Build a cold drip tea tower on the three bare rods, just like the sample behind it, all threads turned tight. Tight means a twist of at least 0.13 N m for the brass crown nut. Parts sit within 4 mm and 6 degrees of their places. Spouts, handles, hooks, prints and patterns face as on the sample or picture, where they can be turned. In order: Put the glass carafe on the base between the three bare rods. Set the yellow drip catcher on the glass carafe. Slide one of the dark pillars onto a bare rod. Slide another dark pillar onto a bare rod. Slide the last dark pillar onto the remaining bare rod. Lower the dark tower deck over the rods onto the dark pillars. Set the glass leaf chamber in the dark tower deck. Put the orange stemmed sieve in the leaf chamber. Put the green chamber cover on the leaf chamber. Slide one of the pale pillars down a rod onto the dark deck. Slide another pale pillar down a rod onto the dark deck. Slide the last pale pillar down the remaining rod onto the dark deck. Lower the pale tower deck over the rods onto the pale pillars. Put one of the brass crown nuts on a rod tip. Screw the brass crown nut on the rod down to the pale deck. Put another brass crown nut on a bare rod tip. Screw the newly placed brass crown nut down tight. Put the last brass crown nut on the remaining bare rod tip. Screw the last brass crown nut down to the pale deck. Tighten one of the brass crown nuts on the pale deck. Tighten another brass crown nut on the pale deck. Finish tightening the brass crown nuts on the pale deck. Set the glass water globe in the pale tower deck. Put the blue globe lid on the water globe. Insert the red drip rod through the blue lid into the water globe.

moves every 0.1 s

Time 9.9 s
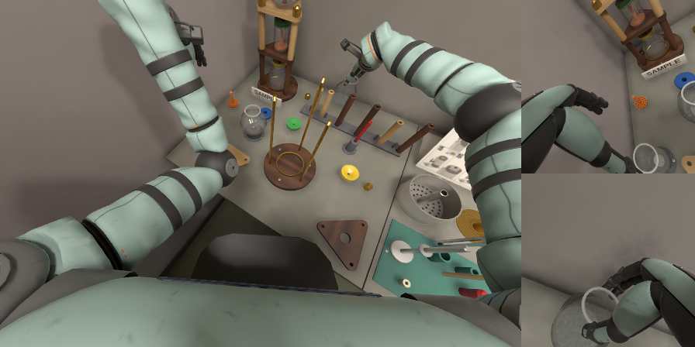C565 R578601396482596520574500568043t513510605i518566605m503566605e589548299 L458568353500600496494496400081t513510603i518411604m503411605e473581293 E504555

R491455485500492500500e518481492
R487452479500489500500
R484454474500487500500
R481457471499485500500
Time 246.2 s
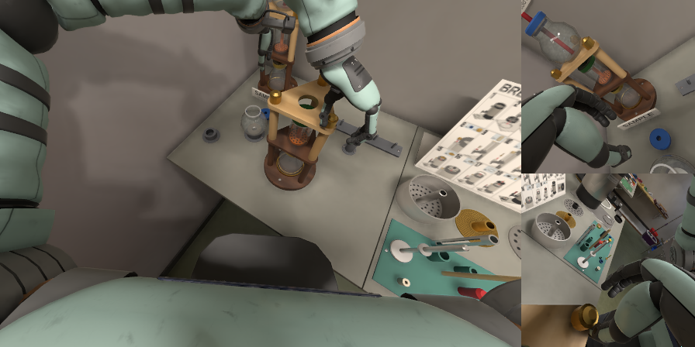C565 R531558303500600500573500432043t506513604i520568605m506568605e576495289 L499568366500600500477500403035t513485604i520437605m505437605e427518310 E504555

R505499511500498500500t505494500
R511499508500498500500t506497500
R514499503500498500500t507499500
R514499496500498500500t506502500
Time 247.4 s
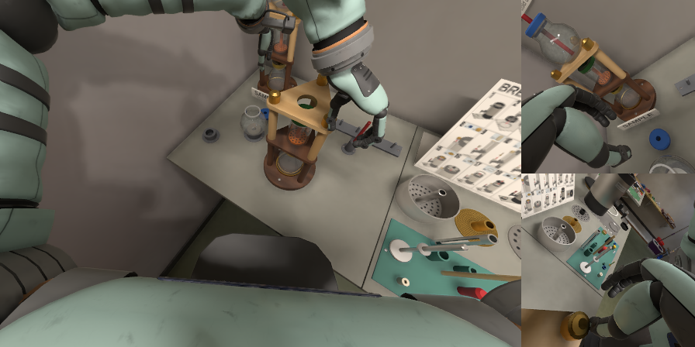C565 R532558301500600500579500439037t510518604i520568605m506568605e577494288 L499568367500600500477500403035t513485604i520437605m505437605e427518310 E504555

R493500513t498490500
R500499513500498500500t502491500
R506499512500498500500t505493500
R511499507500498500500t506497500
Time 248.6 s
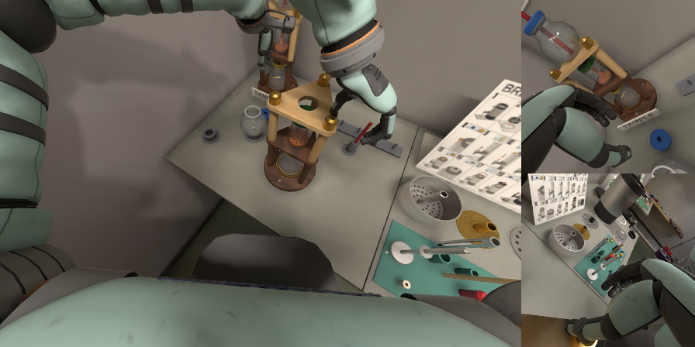C565 R536558301500600501584500445053t529502603i520568605m506568605e578492285 L499568366500600499477499403035t513485604i520437605m505437605e426518308 E504555

R486499495499497500500t485518500
R488499501499496500500t481515500
R492499505t478511500
R497499507500496499500t477506500
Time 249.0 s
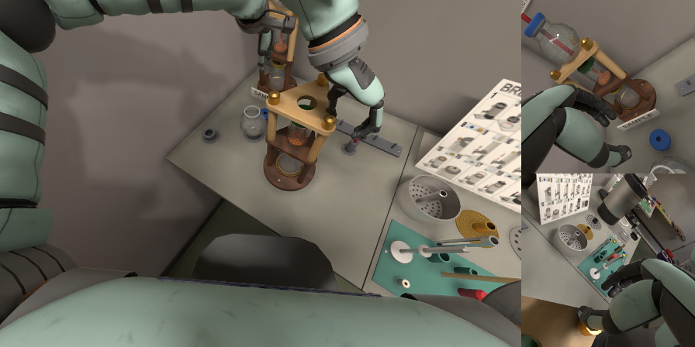C565 R532558304499600500585501448036t528519603i520568605m506568605e574492287 L499568366500600500477500403035t513485604i520437605m505437605e426518309 E504555

R502499507500496499500t477501500
R507500503499497500500t477498500
R510500498500497500500t477496498
R511499492500497499500t480496498
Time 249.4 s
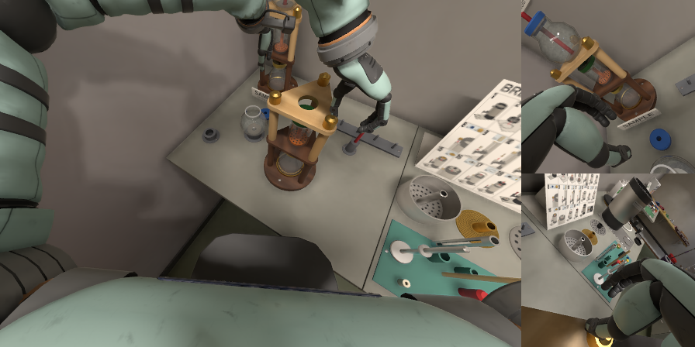C565 R536558307500600500587501451039t513516605i520568605m506568605e576491286 L499568366500600500477500403035t513485604i520437605m505437605e427518309 E504555

R509499487500497499500t482498497
R503499483499497500500
R497499481499496500500
R492498481t481510497
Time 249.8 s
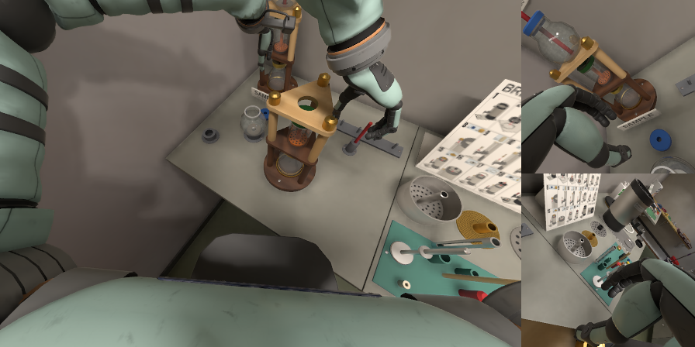C565 R538558303500600501588501453051t518504605i520568605m506568605e579491283 L499568365500600499477499403035t513485604i520437605m505437605e426518308 E504555

R487498483499496499500t477512496
R483499488499495499500t472513496
R482499493499494500500t470510496
R485499498t465506496
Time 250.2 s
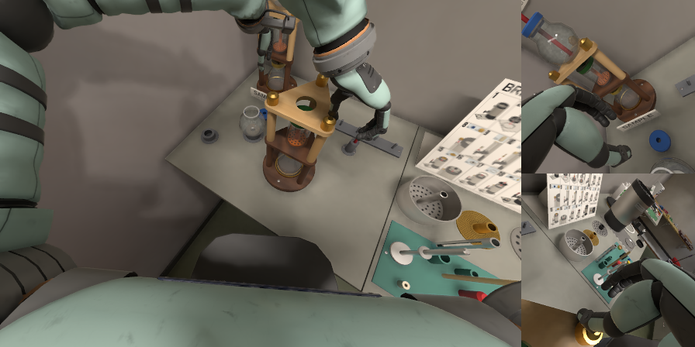C565 R533558303499600501589501455036t526519603i520568605m506568605e574490284 L499568365500600499477499403035t513485604i520437605m505437605e425517307 E504555

R488499502499494499500t467500497
R494499504499494499500t466495497
R499499503499495499500t467490497
R504499500500495499500t469486497
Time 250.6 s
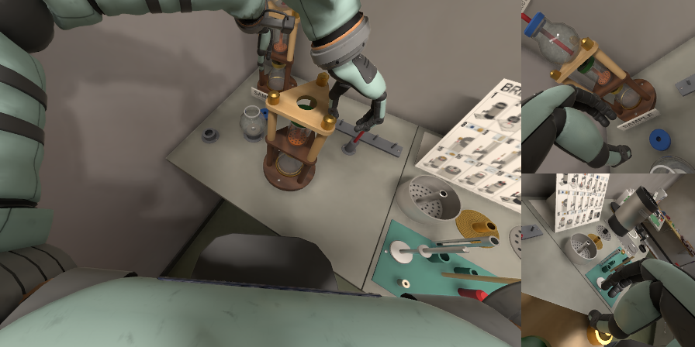C565 R535558307500600500591500458032t514523603i520568605m506568605e573490286 L499568366500600500477500403035t513485604i520437605m505437605e425518308 E504555

R507499496500495500500t473483496
R507499490t476484496
R506499485499496500500t478485495
R500498481t479490495
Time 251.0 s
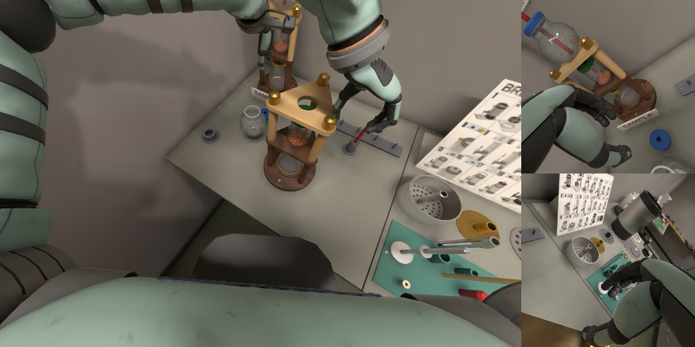C565 R539559306499600501592501461048t512507604i520568605m506568605e577490283 L499568366500600500477499403035t513485604i520437605m505437605e426518308 E504555

R494498480499496499500t478495495
R488498482499495499500t475498495
R483499484t472500496
R481499489499494499500t468500496
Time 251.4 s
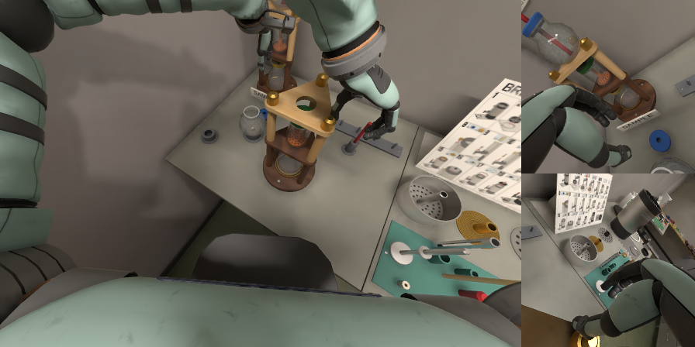C565 R537558302499600501592501462047t526509604i520568605m506568605e576489282 L499568365500600499477499403035t513485604i520437605m505437605e425517307 E504555

R480499495499493499500t464497495
R498497495501501500500t462490495i500502500m500503500
Rt462483495
Rt466485494
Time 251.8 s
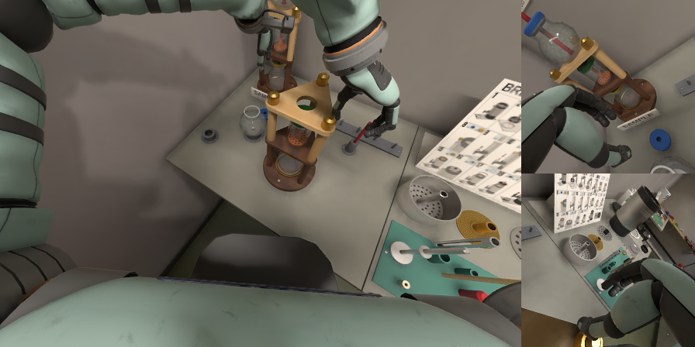C565 R537558304499600502591502459046t521511605i520570605m506570605e577490283 L498568365500600500477500403035t513485604i520437605m505437605e425518308 E504555

R494498492499496499500t466487493
Rt467487493
R493498492
R493498492t469487493
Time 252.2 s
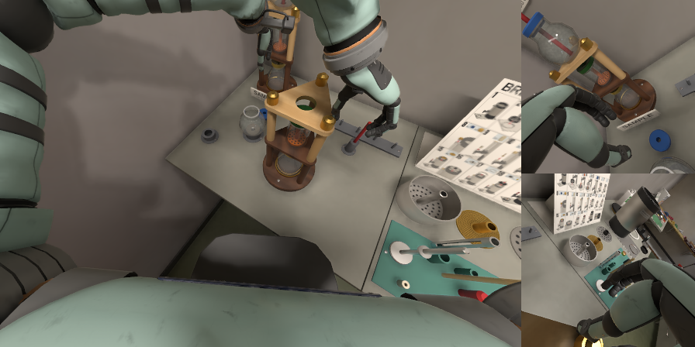C565 R537558304499600501591501459048t519509605i520570605m506571605e576489283 L498568365500600500477499403035t513485604i520437605m505437605e424518308 E504555

R494498493t470488492
hold
R494498494t471488492
R495498495t474487493
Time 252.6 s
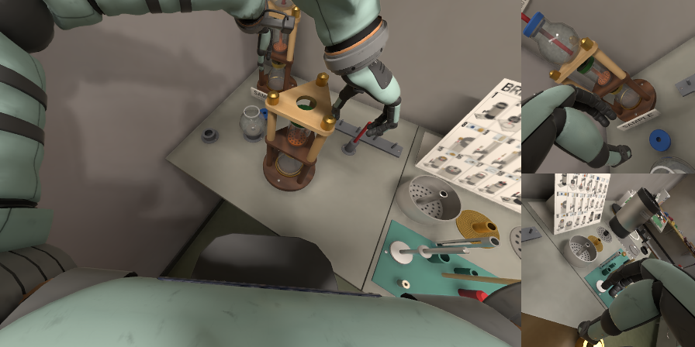C565 R538558304500600501591501460049t517508604i520570605m506571605e576490283 L498568365500600500477500403035t513485604i520437605m505437605e425518308 E504555

Rt473489493
R495498494t475489493
R496498495t476491493
Rt478492494
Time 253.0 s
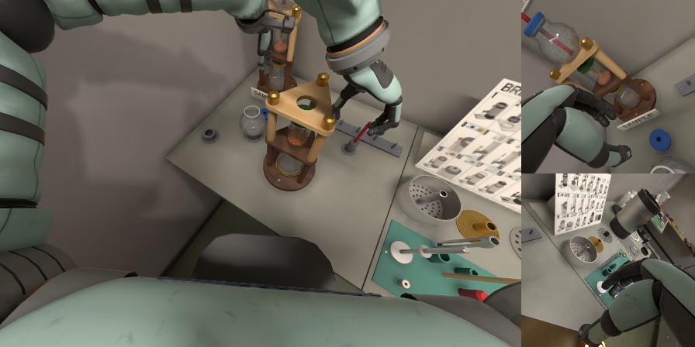C565 R539558305500600501592501460051t515507603i520570605m506571605e577490283 L499568366500600500477500403035t513485604i520437605m505437605e425518308 E504555

R495497495t480492495
R495493495t485492496
R494487494t483492496
R493483494t485492496
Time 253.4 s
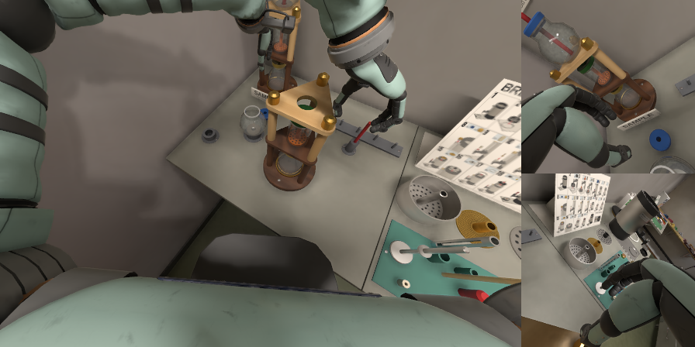C565 R538555305500600501592500461051t511506602i520570605m506571605e577488282 L499568366500600500477500403035t513485604i520437605m505437605e426518309 E504555

R491483495500497500500
R488489499500496500500t497497499
R485496503499495500500t508505504
R482499504499495500500t510507505
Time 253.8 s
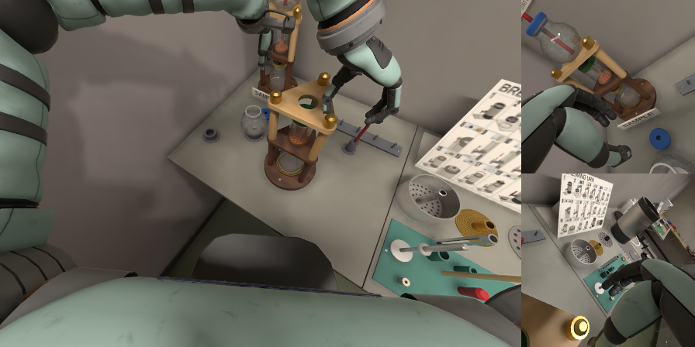C565 R534552306500600500594500465056t503501601i520570605m506571605e574486283 L499568366500600500477500403035t513485604i520437605m505437605e427518310 E504555

R481499502499495500500t508507504
R485502500500496500500
R491508498t503502500
R497512498
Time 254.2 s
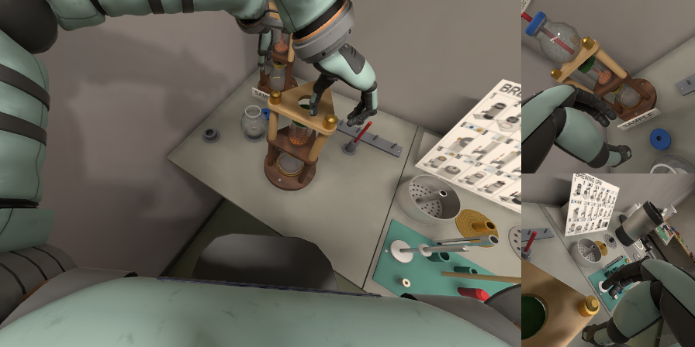C565 R528555306501600500596499471049t512508604i520570605m506571605e568487285 L499568366500600500477500403035t513485604i520437605m505437605e427518310 E504555

R500513499
R500509499
hold
hold
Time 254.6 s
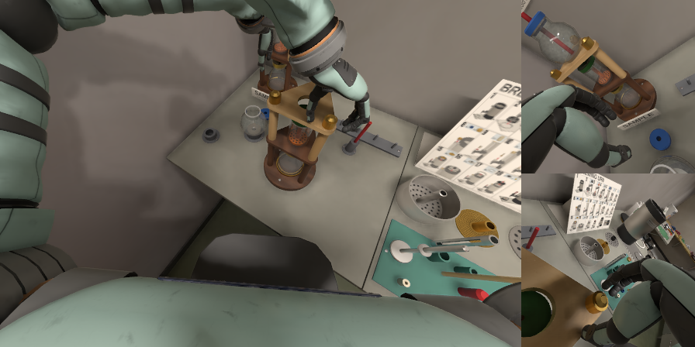C565 R527558306500600500596500471050t513508604i520570605m506571605e567489287 L499568366500600500477500403035t513485604i520437605m505437605e427518309 E504555

hold
hold
R508498497t500502500i500498500m500497500
R515497496t501509500i500496500m500496500
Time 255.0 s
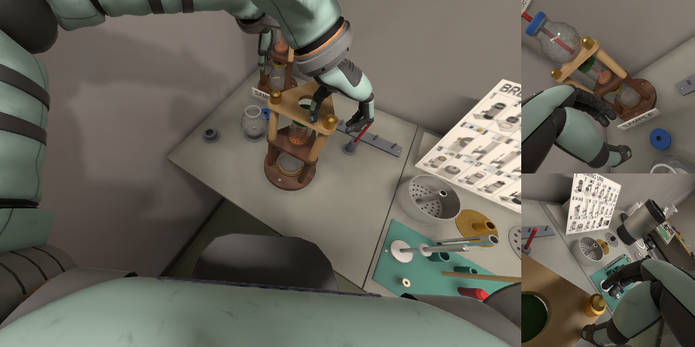C565 R530558305500600500596500471048t513509604i520569605m506570605e569489287 L499568366500600500477500403035t513485604i520437605m505437605e427518310 E504555

R514497501t500502500i500498500m500498500
R511498505t500509499i500495500m500496499
R512499503500500500500t501501500i500501500m500501500
R514500500i500501500m500501500
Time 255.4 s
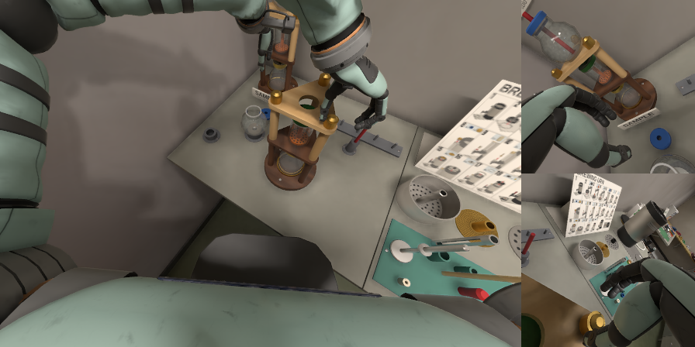C565 R535558307500600500596500471051t508503604i520566605m506567605e574489285 L499568366500600500477500403035t513485604i520437605m505437605e428518310 E504555

R514500495500500500500t506507501
R513500490t507512501
R510500487t507518500
R505500485t505524500
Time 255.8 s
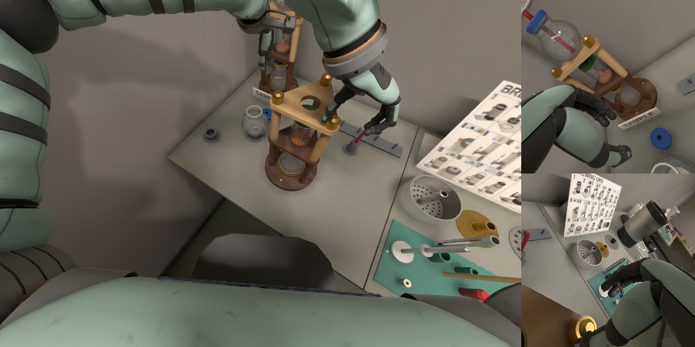C565 R537558303500600500596500472062t516494604i520568605m506568605e578488283 L500568366500600500477500403035t513485604i520437605m505437605e429518309 E504555

R500500487t502528499
R496500489t499531498
R493500496t502527497
R490500505t502513498
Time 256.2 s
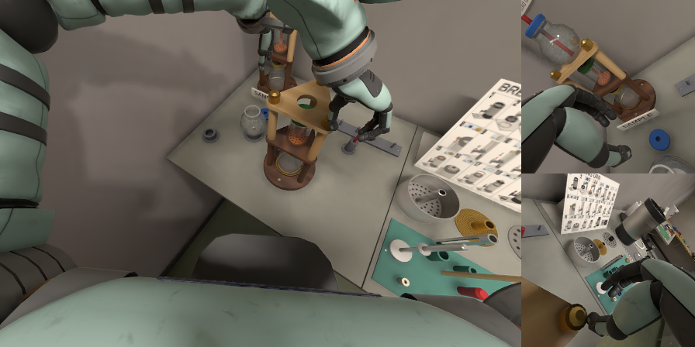C565 R533558301500600500596500471032t515523602i520568605m506568605e574489285 L499568366500600500477500403035t513485604i520437605m505437605e426518310 E504555

R490500510t498494501
R492500512t498486503
R490499510t501481503
R487499508t506483502
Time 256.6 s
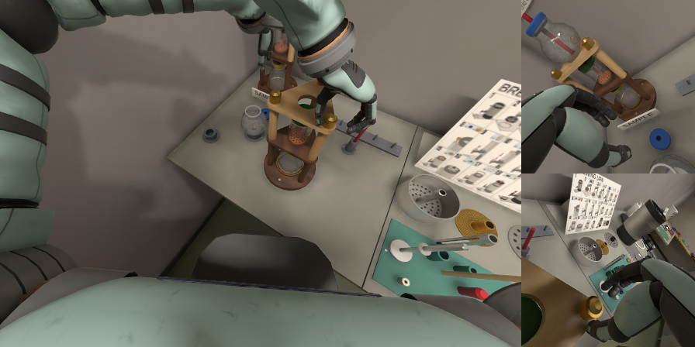C565 R529558306500600499596500471043t511513604i520568605m506568605e570489287 L499568367500600500477500403035t513485604i520437605m505437605e427518310 E504555

R491500504t503491500
Rt501499500
hold
Rt500503500
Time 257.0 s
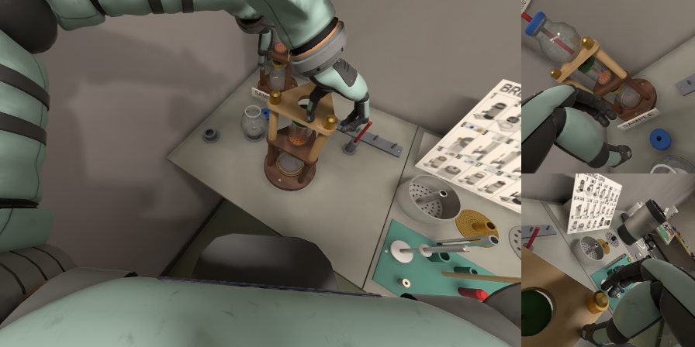C565 R528558306500600500596500471047t513509604i520568605m506568605e567489287 L499568366500600500477500403035t513485604i520437605m505437605e427518310 E504555

hold
hold
hold
R501499500
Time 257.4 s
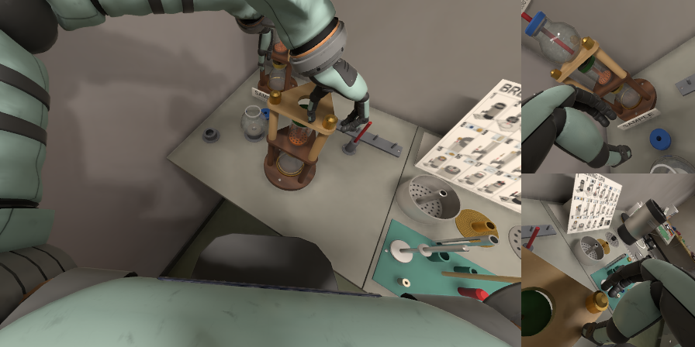C565 R528558306500600500596500471045t513510604i520568605m506568605e568489287 L499568366500600500477500403035t513485604i520437605m505437605e427518310 E504555

hold
hold
hold
R507497496
R514496495
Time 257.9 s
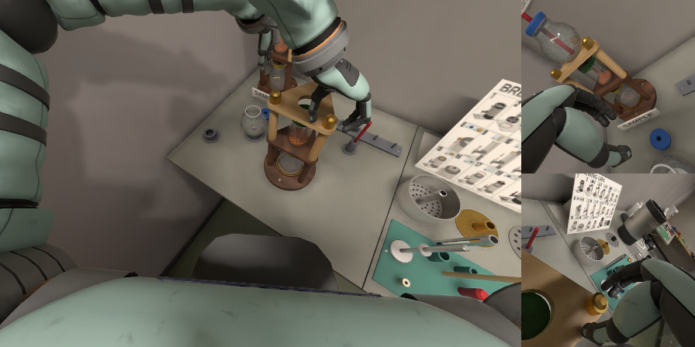C565 R529558306500600500596500471045t513510604i520568605m506568605e569489287 L499568366500600500477500403035t513485604i520437605m505437605e427518310 E504555

R514497500
R512499505
R512499504
R513499500t502506500
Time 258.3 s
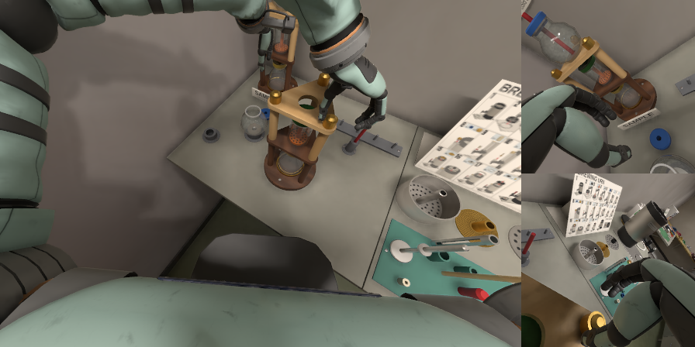C565 R535558307500600499596500471053t510503604i520568605m506568605e574489285 L499568366500600500477500403035t513485604i520437605m505437605e427518310 E504555

R513500494t504510501
R512500489t504514500
R509500486t503519500
R506500484t501524500
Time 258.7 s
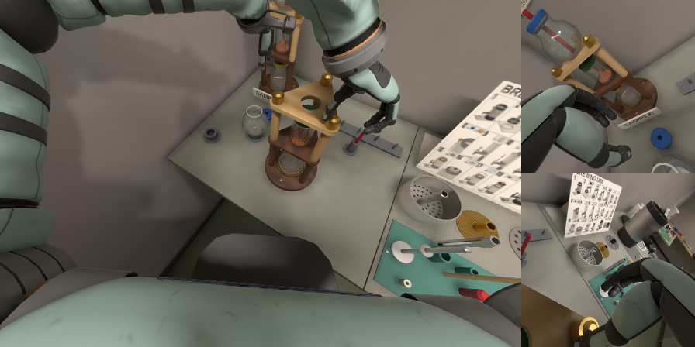C565 R537558304500600500596500471061t516495604i520568605m506568605e578488283 L500568366500600500477500403035t513485604i520437605m505437605e429518309 E504555

R501500485t498528499
R496501488t495531498
R493501496t501528497
R490500505t501511498
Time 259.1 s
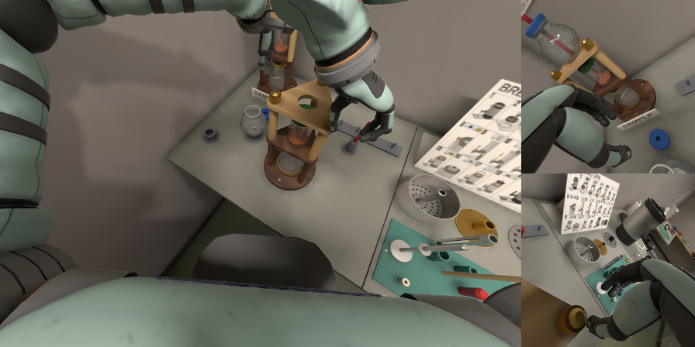C565 R534558301500600500596500471033t513522603i520568605m506568605e574489285 L499568366500600500477500403035t513485604i520437605m505437605e427518310 E504555

R490499511t499493501
R493499512t499486502
R490499509t503482503
R487500507t507485502
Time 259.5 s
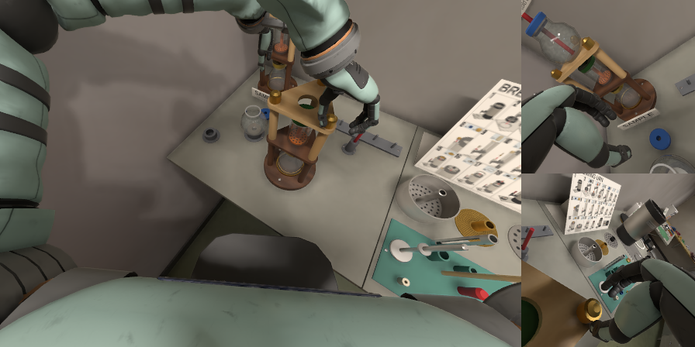C565 R530558305500600499596500471041t510514604i520568605m506568605e570489287 L499568367500600500477500403035t513485604i520437605m505437605e427518310 E504555

R492500504t504492501
Rt501499500
R500498497t500502500
Rt499503500
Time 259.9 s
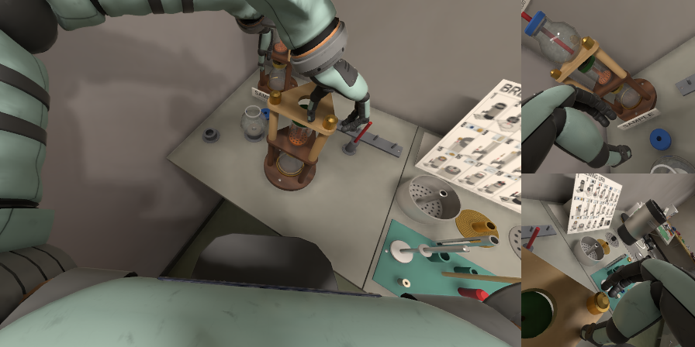C565 R528558306500600499596500471047t513508604i520568605m506568605e568489287 L499568366500600500477500403035t513485604i520437605m505437605e427518309 E504555

hold
hold
R507498498
R514497496
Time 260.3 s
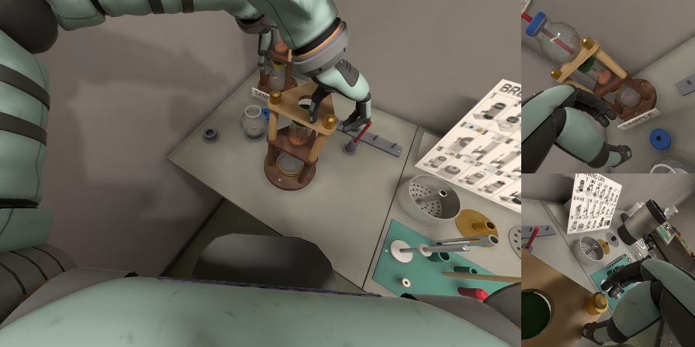C565 R529558306500600500596500471045t513510605i520568605m506568605e569489287 L499568366500600500477500403035t513485604i520437605m505437605e427518310 E504555

R514497500
R512498504
R512499503t501502500
R513499500t502506500
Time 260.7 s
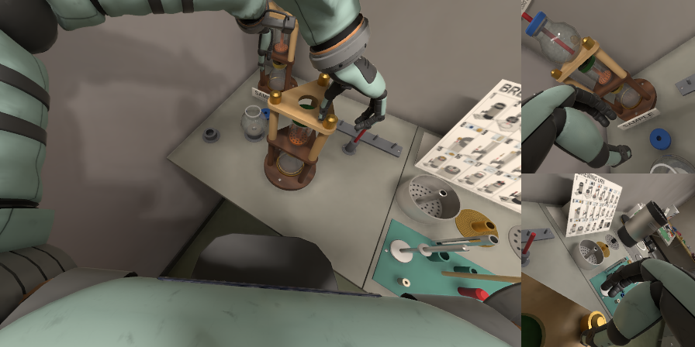C565 R535558307500600500596500471052t510503604i520568605m506568605e574489285 L499568366500600500477500403035t513485604i520437605m505437605e427518310 E504555

R513499494t503510500
R512500489t503514500
R508500485t501519500
R505500483t498523499
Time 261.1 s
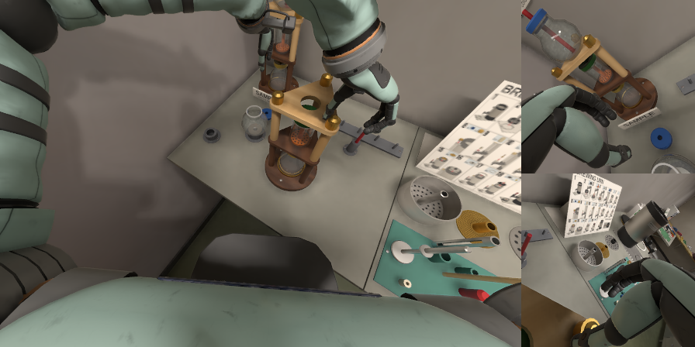C565 R538558305500600500596500471060t517496604i520568605m506568605e578488283 L499568366500600500477500403035t513485604i520437605m505437605e428518309 E504555

R500500484t494527499
R496500486t490530498
R494500492t489531497
R493500501t496527496
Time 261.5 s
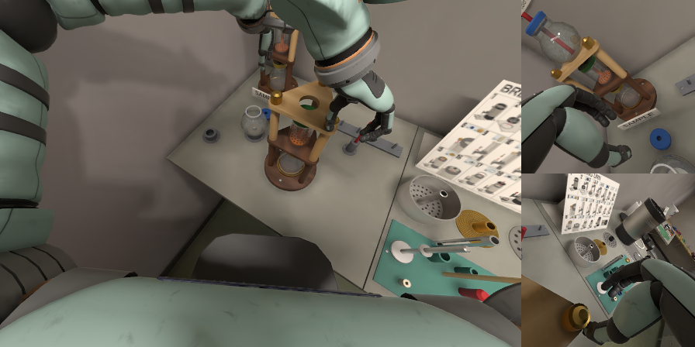C565 R534558301500600500596500471038t512518603i520568605m506568605e575489285 L499568366500600500477500403035t513485604i520437605m505437605e427518310 E504555

R493500509t499503500
R493500513t500489502
R489499511t502483503
R486499508t507482503
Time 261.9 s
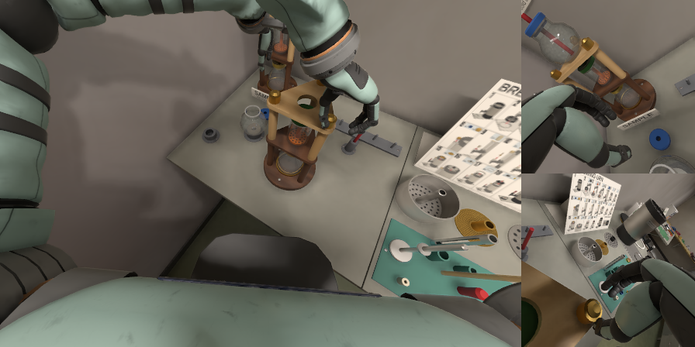C565 R530558305500600499596500471038t508518603i520568605m506568605e570489287 L499568367500600500477500403035t513485604i520437605m505437605e427518310 E504555

R491500503t507488501
Rt502497500
Rt500501500
Rt499503500
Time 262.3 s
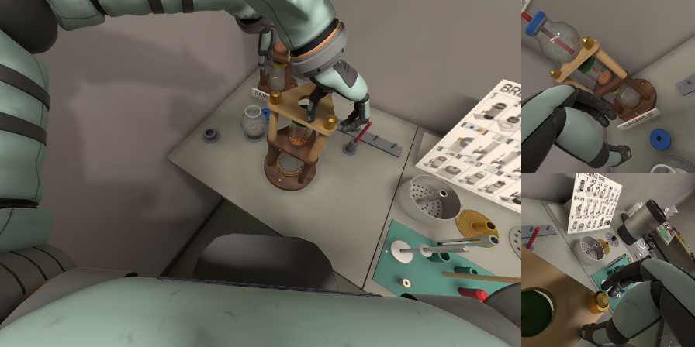C565 R528559306500600499596500471047t514508604i520568605m506568605e568489287 L499568366500600500477500403035t513485604i520437605m505437605e427518309 E504555

hold
hold
R507497497
R514496496
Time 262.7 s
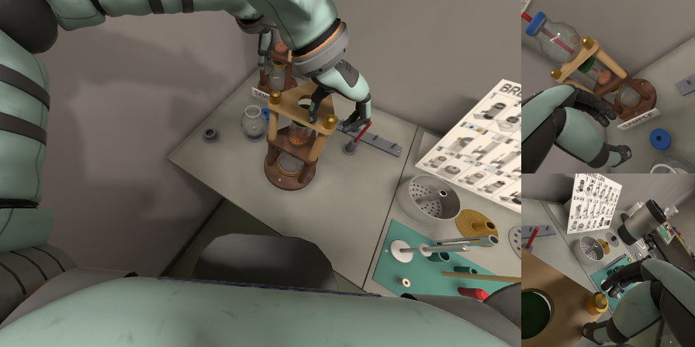C565 R528558306500600500596500471045t513510604i520568605m506568605e569489287 L499568366500600500477500403035t513485604i520437605m505437605e427518310 E504555

R514497500
R512498505
R512499504
R513500500t501506500
